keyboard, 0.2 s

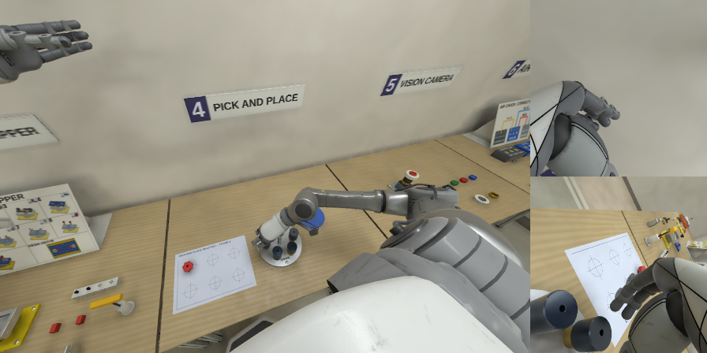R 5 664 318, -21 93 30, -82 0 -57, 50, tips 13 18 134, 26 84 135, 7 84 136, -11 43 71. L -381 48 437, 90 -9 43, 43 -1 -90, 104, tips 9 10 133, 25 -112 135, 7 -113 135, -11 -113 131. Camera 761, 0 71 70, 100 0 0

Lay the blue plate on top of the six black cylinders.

R> d15 r24 w11 k2 e5 l1 z3
